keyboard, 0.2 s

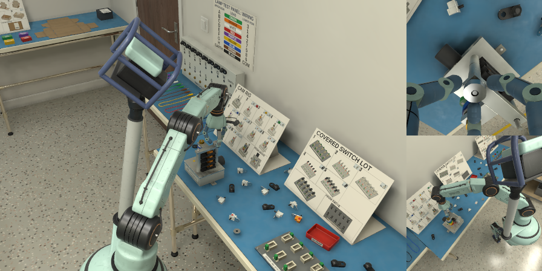R 52 1098 1603, -1 100 0, -72 -1 -69, 35, tips 0 -25 146, 22 13 146, -22 13 147. Base. Camera 1284, 0 55 83, 100 1 0

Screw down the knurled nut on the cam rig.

> f1
